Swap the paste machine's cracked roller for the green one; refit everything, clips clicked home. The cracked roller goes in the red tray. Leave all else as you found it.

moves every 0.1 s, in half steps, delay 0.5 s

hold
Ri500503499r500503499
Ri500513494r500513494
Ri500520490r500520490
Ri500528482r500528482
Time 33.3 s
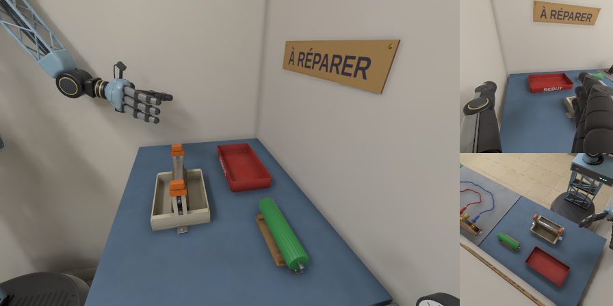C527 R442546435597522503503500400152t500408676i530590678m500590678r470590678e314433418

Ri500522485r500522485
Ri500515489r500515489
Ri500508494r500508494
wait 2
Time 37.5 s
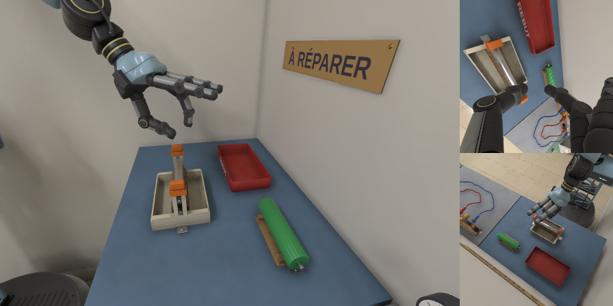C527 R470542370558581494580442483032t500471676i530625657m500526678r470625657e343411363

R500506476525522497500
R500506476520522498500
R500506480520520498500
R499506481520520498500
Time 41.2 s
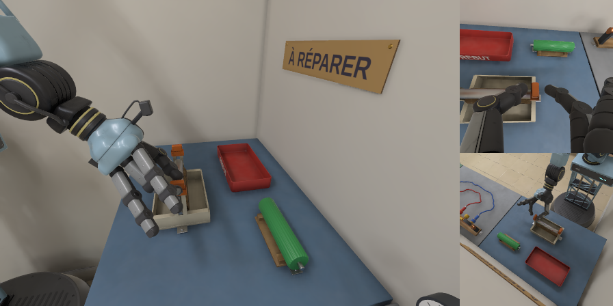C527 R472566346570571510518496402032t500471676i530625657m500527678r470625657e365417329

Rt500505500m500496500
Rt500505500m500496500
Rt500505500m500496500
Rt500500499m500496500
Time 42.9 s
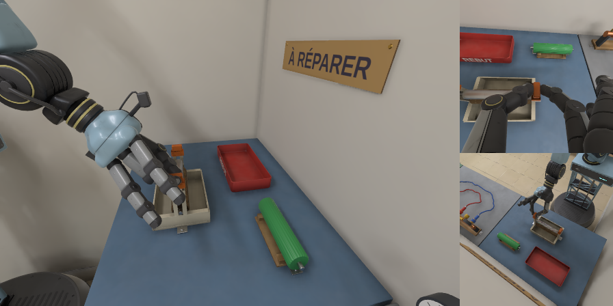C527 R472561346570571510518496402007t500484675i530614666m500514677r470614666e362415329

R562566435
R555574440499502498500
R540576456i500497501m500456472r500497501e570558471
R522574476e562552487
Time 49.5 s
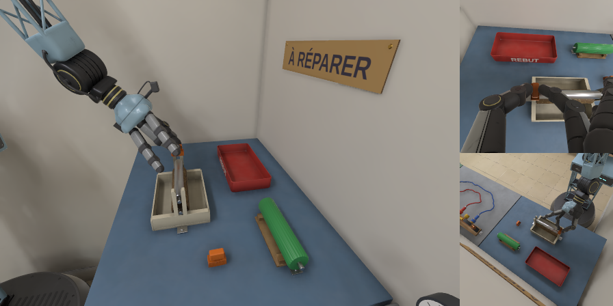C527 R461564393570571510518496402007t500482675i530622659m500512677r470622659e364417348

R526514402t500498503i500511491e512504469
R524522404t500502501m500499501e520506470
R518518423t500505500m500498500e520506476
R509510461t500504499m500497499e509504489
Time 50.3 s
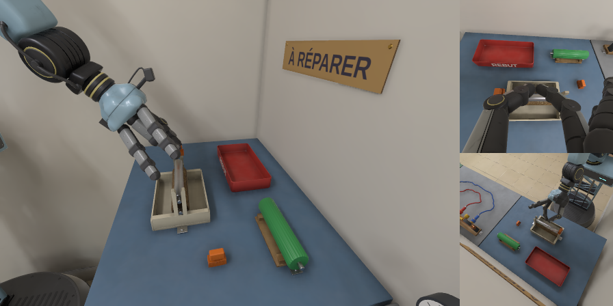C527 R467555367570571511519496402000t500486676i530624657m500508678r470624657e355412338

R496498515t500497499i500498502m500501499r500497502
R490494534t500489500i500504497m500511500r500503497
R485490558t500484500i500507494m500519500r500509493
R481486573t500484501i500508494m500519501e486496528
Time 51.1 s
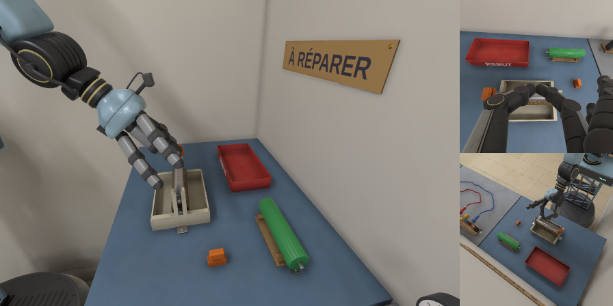C527 R468556365570571511518496402000t500485675i530617663m500509677r470616664e355412339

R490534544t500501500
R495548521t500501500
R497550507
R500540503
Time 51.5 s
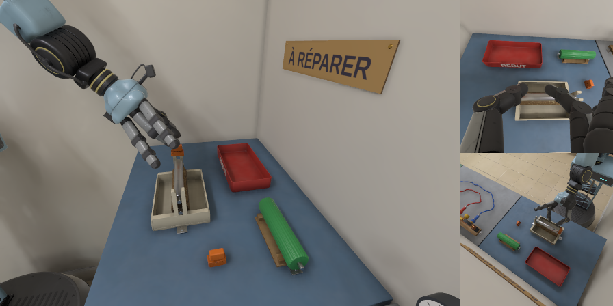C527 R464553382570571510518496402033t500471676i530625657m500527678r470624657e353412345

R500524500
hold
hold
hold
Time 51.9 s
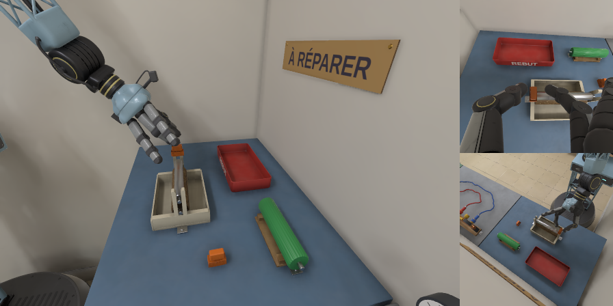C527 R461560392570571510518496402033t500471676i530625657m500527678r470625657e359415350

R498504501m500498499
R498508501499500498500t500504500m500495499
Rm500495500
R500502500t500504500m500496500
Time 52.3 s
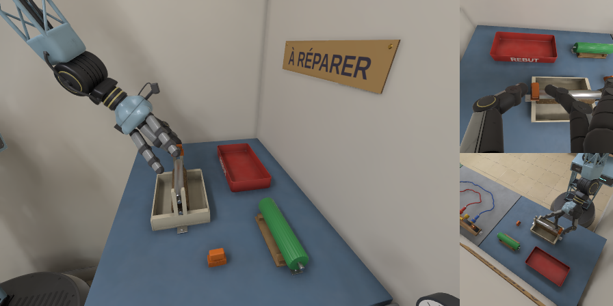C527 R461565393570571510518496402033t500471676i530625657m500527678r470625657e365417350

Rt500504500m500496500
Rt500504500m500495500
Rt500504500
R500500500t500504500m500496500
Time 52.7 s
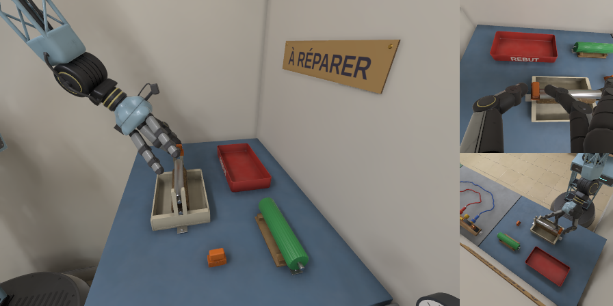C527 R461566393570570510518496402030t500472676i530625657m500526678r470625657e366418350

Rt500504500m500495500
Rt500504500m500495500
Rt500504500m500495500
Rt500505498i500499501m500492497r500499501
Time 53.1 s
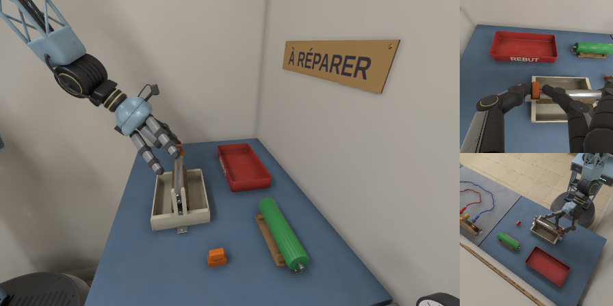C527 R461566393571570510518496402020t500477676i530625657m500520678r470625657e366418350

Rt500516493i500496504m500475487r500494505
Rt500527486i500493506m500460475r500493506
Rt500530484i500491507m500456471r500493506
Rt500530484i500490508m500456471r500492506
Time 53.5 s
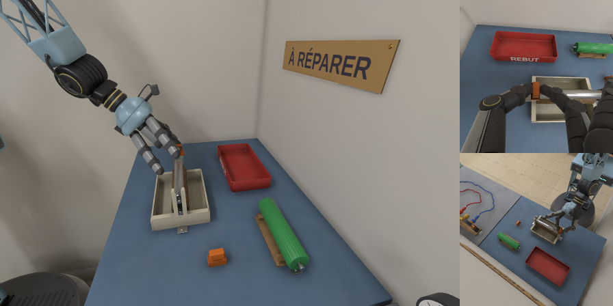C527 R461566393570570510518496402012t500480676i530625657m500516678r470625657e366418350

Ri500493505r500492506
Ri500496502r500492506
R499494498i500498501r500492505
R499490498i500496503r500492505
R499488498i500493504r500493504
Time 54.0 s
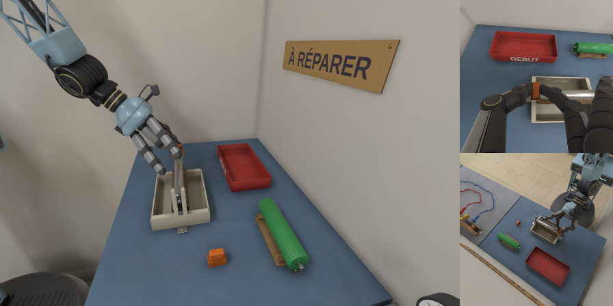C527 R461567393570570510518496402007t500483675i530617664m500513677r470619662e366418350

R499484498i500495503r500493504
R497484500i500499500r500494503
R500490500i500498501r500495503
R500492500
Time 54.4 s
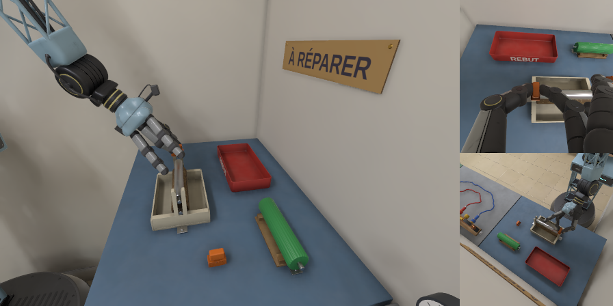C527 R461567393570570510518496402007t500483675i530608669m500513677r470610669e366418350

R500490500i500496502r500497501
R500488500
R500486500
Ri500497501r500498501
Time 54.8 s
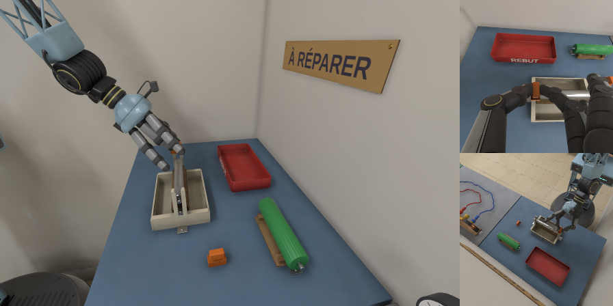C527 R461564393571570510518496402007t500483675i530603673m500513677r470601674e364417350

hold
hold
R505500476i500497501
R512498452
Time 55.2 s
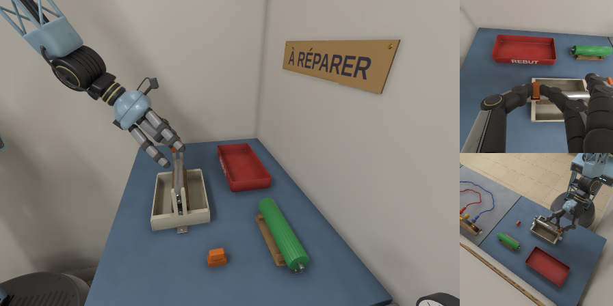C527 R461562393570570510518496402007t500483675i530600674m500513677r470597676e362416350

R519498424
R524498406
R525498395e499498454
R527500391e497498462
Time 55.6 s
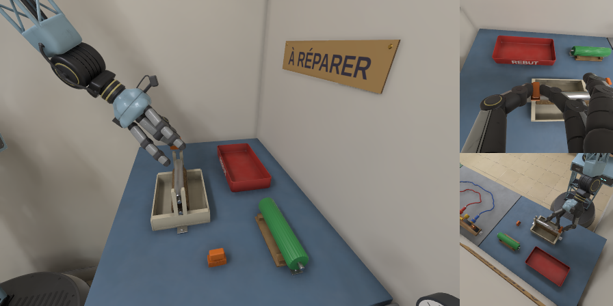C527 R461561393570570510518496402007t500483675i530597675m500513677r470595676e360415350

R526498392e498500467
R526498390e503500466
R526500390e506504464
R527506391e513508463
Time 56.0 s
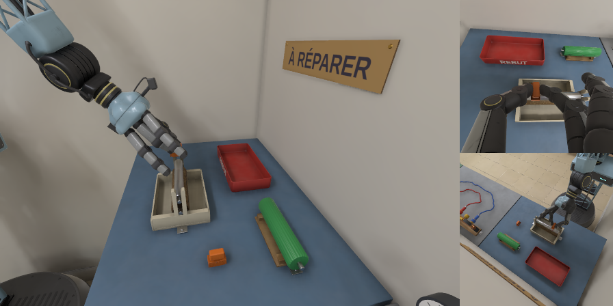C527 R465560378571570510518496402007t500483675i530595676m500513677r470595677e360415342

R528514396e521512465
R526522400e529518459
R524538404e542526449
R521554410e555536443
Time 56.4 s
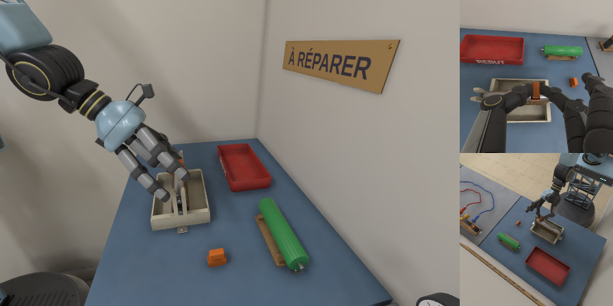C527 R470560355570570510518496402007t500483675i530595676m500513677r470595677e360414334

R517574431e568544454
R512586455e575552468
R506580478500502500500e570548484
R501568492e559542497
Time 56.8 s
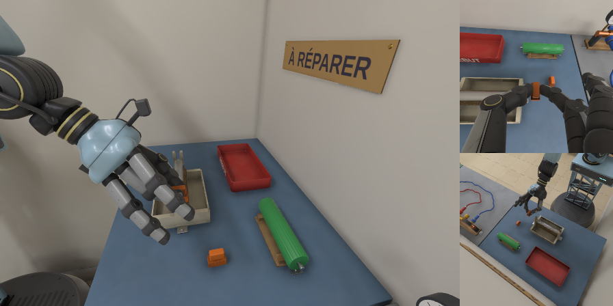C527 R476563333570570510518496402007t500483675i530595676m500513677r470595677e364417326

R499554498e547534503
R498544501e537530503
R500524500e521518502
Re508506501
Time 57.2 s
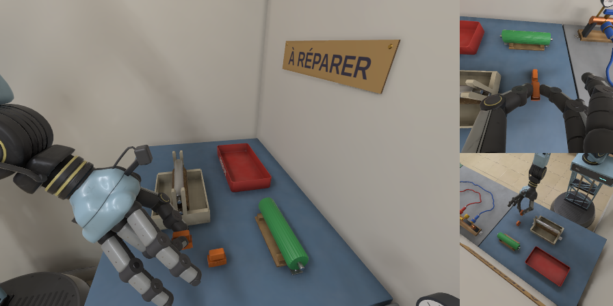C527 R479578317570570510519496402007t500483675i530595676m500513677r470595677e378426315

R498500501
hold
Rt500529485m500459475
Rt500516495m500473488r500499500
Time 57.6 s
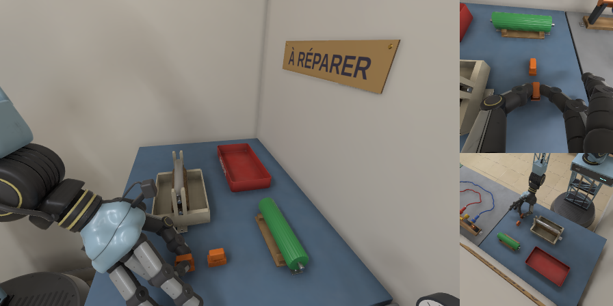C527 R480590316570570510518496402007t500483675i530595676m500513677r470595677e388434314

Rt500489507i500498501m500502503r500498501
Rt500450509i500497502m500545508r500496501
Rt500434504i500496502m500563505r500496502
Rt500444499m500559500
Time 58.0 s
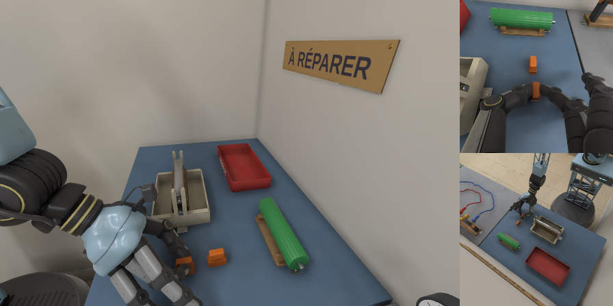C527 R479591316570570509518495402007t500483675i530595676m500513677r470595676e389435314

Rt500461492m500534495
Rt500479492m500522493r500497501
Rt500486494m500515495r500496501
R501498502t500494497i500498500m500507497r500495501
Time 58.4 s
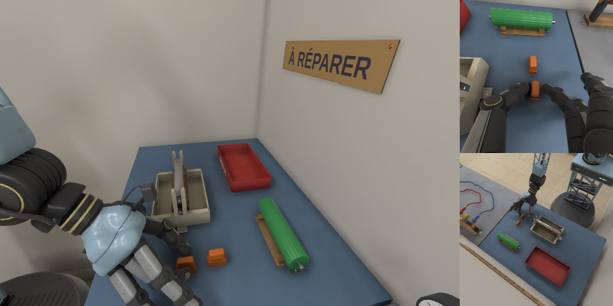C527 R479591316570570509518495402049t500461684i530593677m500533685r470594677e389435314

R501480502t500501498i500495500m500498498r500493501
R501456502500498500500t500506499i500492500m500492500r500491501
R500434503497488502500t500509499i500490500m500491500r500490500
R499424506490478507500t500510500i500490500m500490500r500490500
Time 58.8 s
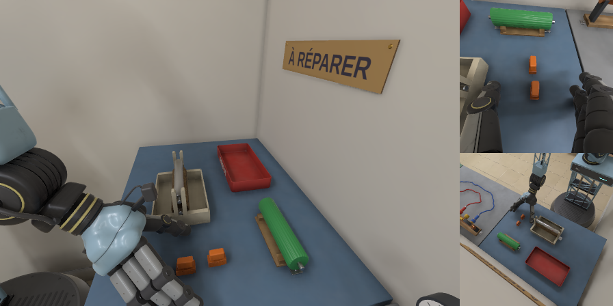C527 R479591316570570509518495402147t500413678i530591678m500583680r470593677e389435315

R499434506489474508500t500509500i500489500m500489500r500489500
R499448508490476510500t500508500i500489500m500490500r500489500
R500460510491478509500t500506500i500489500m500490500r500489500e455486458
R498470511492482506500t500506500i500489500m500489500r500489500
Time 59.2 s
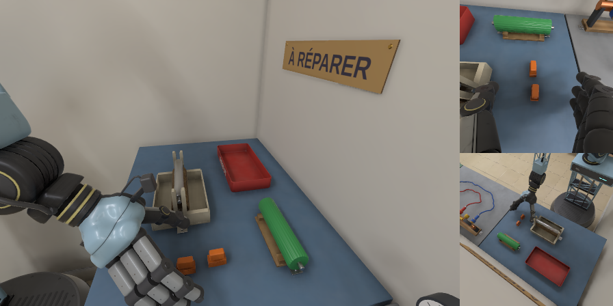C527 R479585317570571510519495402145t500414676i530584678m500582678r470584679e386432315

R495482514496486505500t500507500i500489500m500489500r500489500
R497488510498490504500t500508500i500489500m500489500r500489500e480504455
R501486502497492502500t500509500i500489500m500489500r500489500e485504462
R501492509494492502500t500509500i500489500m500489500r500489500e487514445
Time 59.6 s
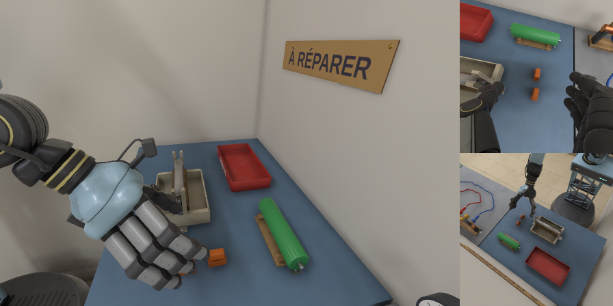C527 R479572318563576516536489407122t500424676i530570678m500569679r470571678e372424309

R501496509494492502500t500510500i500489500m500489500r500489500
R497492507497492502500t500510500i500488500m500489500r500488500e479530414
R498480514497488502500t500510500i500488500m500488500r500488500e472536400
R496472518494480505500t500510500i500488500m500488500r500488500e471544392
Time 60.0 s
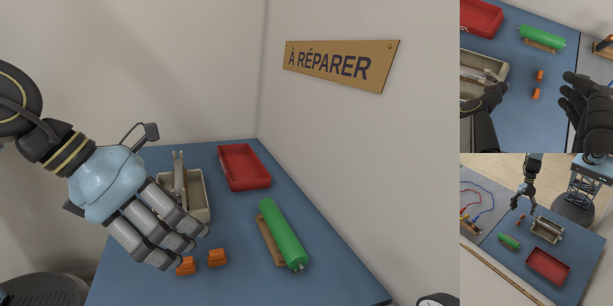C527 R478568320559578518545487412102t500432677i530557678m500557679r470558678e366423301

R493470527491474509500t500510499i500488499m500489499r500488499e482550400
R493474537488470511500t500510499i500494499m500494499r500494499e496552419
R492478543485468511500t500511500i500495500m500496500r500495500e508548440
R493484545485468511500t500512500m500498500e519544459
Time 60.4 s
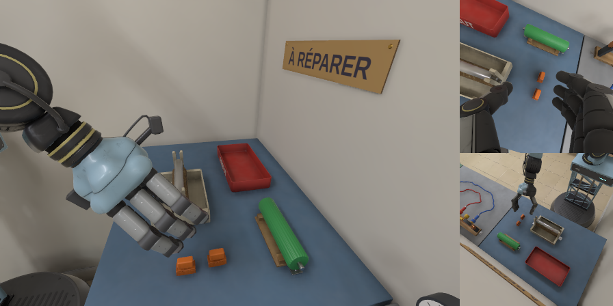C527 R479566322557580518550484415079t500442677i530544678m500544679r470544678e363427289

R492488547485466511500t500512500e528538474
R492492547485466511500t500503500i500498500m500498500r500498500e535532487
R491496546485468511500t500511497i500493498m500493498r500493498e539526496
R491500546484468512500t500502500i500500499m500499500r500500499e545524504
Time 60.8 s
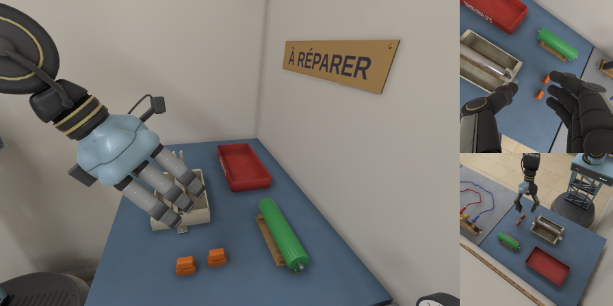C527 R477560328548585522566481427057t500453676i530533678m500533678r470533678e359436270

R491500549484468512500t500504499i500499500m500499500r500499500e548522512
R492502550484468512500t500501501i500503501m500503501r500503501
R491502549485468511500i500502501r500502501
R490504551485466511500
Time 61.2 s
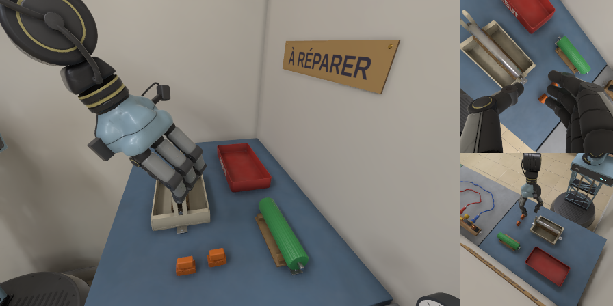C527 R475558338536591522583480448045t500463676i530530678m500531678r470530678e364443264

R490504551484466512500e552518534
R490508554484468512500e555520539
R488514555484468512500e556520543
R488524555484468509500e558522547
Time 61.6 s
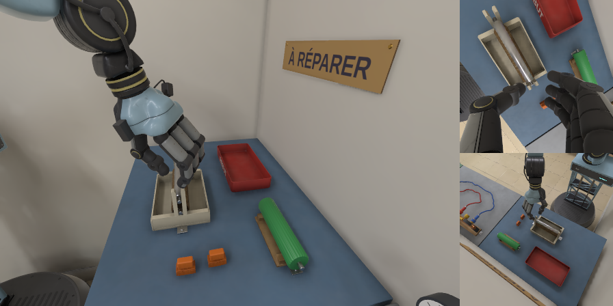C527 R473558348523596518594483471039t500467675i530529678m500529678r470529678e373448266

R488534555484468509500e561526550
R492550543487474509500e558532542
R494562526490480507500e549534534
R498560511495488504500e535530517
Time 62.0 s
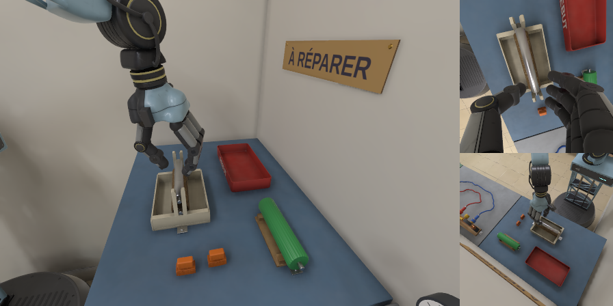C527 R470560359511599511599489497039t500468676i530530678m500530678r470530678e384452273

R498546504e522524506
R500526500
R499510498500500500500
hold
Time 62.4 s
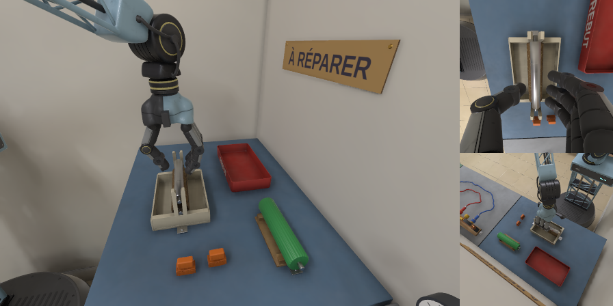C527 R468569369503600502598497518039t500468676i530530678m500530678r470530678e397457282

hold
R502502499t500501500i500499500m500499500r500499500
R502504499t500505500i500495500m500496500r500495500
Rm500495500
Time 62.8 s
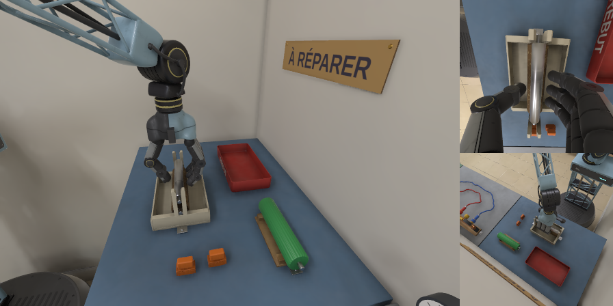C527 R468577370502600501597498522039t500468676i530530678m500530678r470530678e402462284

Rt500505500i500495500m500495500r500495500
Rt500505500i500495500m500495500r500495500
Rt500505500i500495500m500495500r500495500
Rt500505500i500495500m500495500r500495500
Rt500505500i500495500m500495500r500495500
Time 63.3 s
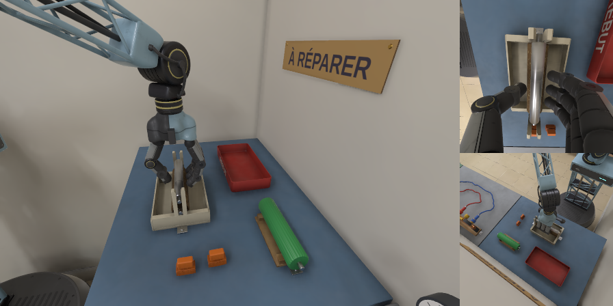C527 R468578370501600501597498522035t500470676i530528678m500528678r470528678e402463285

Rt500501500i500495500m500495500r500495500
Rt500506498i500497499m500497499r500497499
Rt500518492i500491496m500492496r500491496
Rt500529486i500485494m500486494r500486494
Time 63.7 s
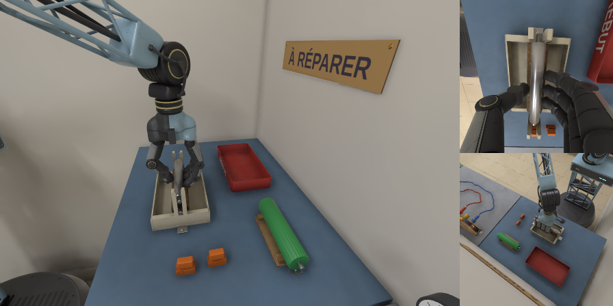C527 R468578370502600501597498522024t500475676i530522678m500522678r470522678e402463285

Rt500532484i500483493m500484493r500483493
Rm500484494
hold
R500494500
